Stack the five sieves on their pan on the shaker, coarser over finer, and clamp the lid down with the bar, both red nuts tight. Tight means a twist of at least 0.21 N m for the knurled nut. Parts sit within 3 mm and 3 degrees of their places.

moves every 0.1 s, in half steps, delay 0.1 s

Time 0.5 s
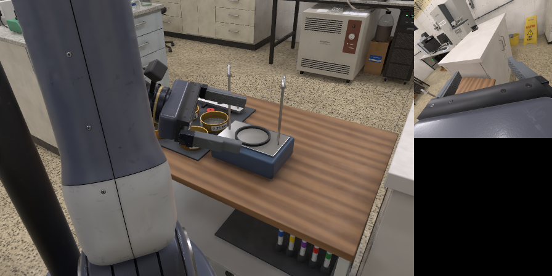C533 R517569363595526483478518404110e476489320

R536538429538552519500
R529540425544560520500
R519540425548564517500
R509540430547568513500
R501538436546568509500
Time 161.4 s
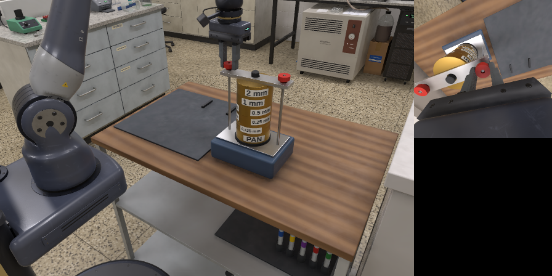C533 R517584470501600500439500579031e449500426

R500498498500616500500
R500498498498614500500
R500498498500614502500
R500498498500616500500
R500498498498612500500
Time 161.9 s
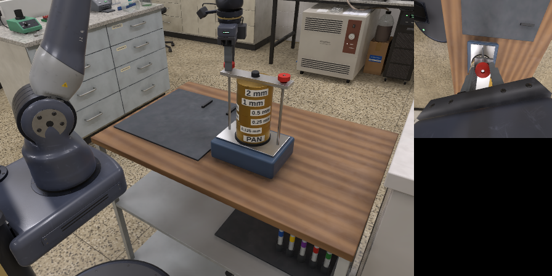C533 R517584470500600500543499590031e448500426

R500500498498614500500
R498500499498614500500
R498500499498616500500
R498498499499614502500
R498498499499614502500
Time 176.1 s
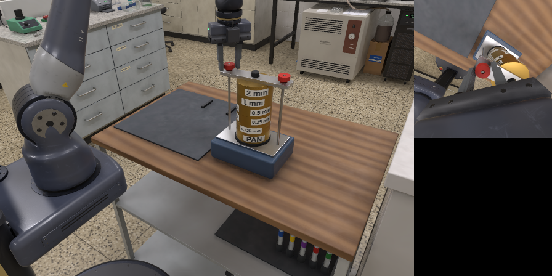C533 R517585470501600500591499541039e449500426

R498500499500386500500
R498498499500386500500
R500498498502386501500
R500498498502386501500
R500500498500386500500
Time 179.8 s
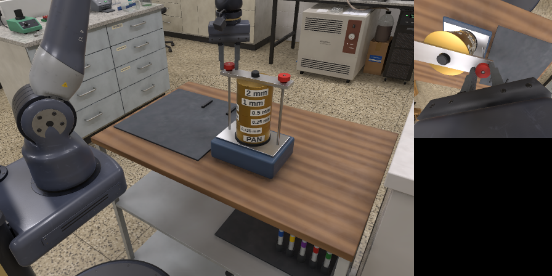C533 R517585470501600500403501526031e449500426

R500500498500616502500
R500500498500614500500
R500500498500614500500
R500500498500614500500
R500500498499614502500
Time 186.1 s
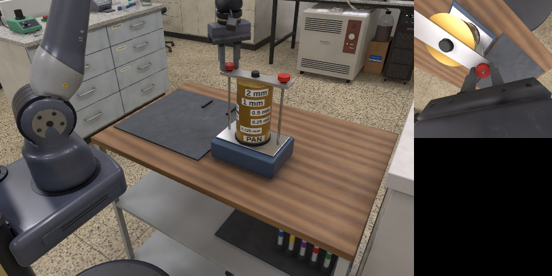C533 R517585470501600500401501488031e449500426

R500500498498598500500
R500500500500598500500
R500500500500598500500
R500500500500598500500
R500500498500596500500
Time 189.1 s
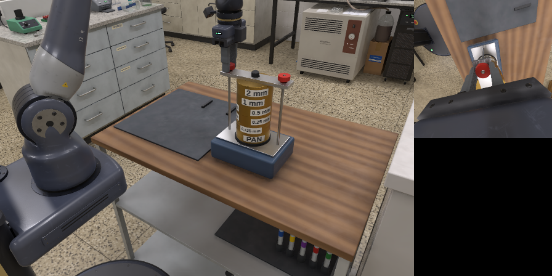C533 R517585470500600501554500584035e449500426

hold
R498500499500502500500
hold
hold
hold
R497476495500500500505
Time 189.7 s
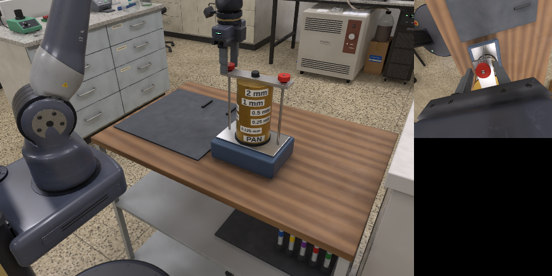C533 R517585470500600500555500584048e449500426

R493452489500500500512
R486438479
R475438465
R459448444
R449464426
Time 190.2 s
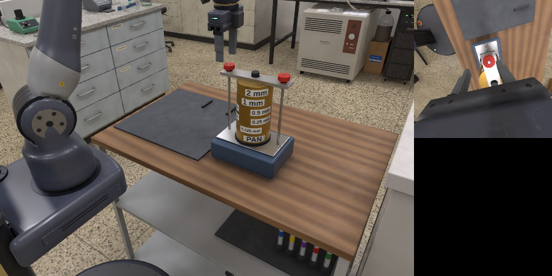C533 R513572464500600501555499584060e440494419

R443474419
R443478421
R452480432
R462484448
R475490465
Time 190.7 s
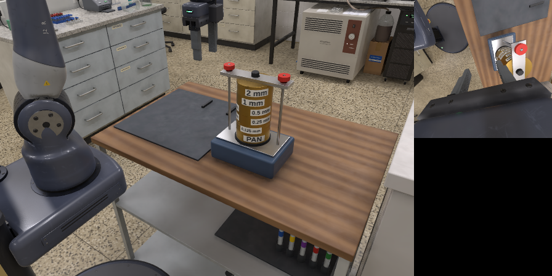C533 R498565444500600501555499584060e422488407

R484494477
R493498487
R496498493
hold
hold
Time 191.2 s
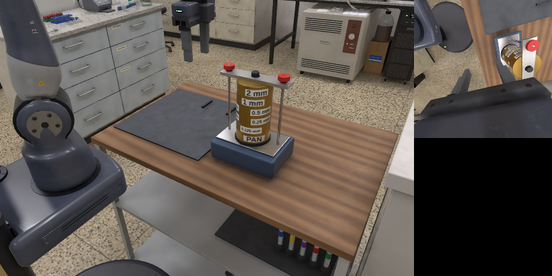C533 R495564440500600500555500584060e419488405

hold
hold
hold
hold
hold
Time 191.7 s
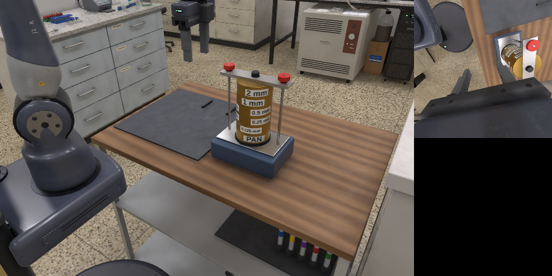C533 R495564440500600500555500584060e419488405

hold
hold
hold
hold
hold
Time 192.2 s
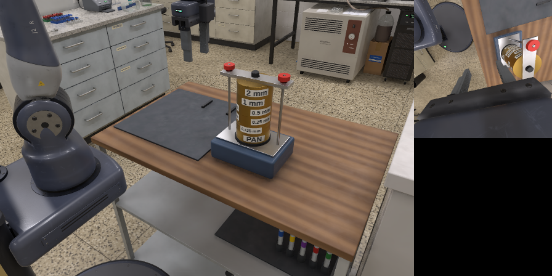C533 R495564440500600500555500584060e419488405

done
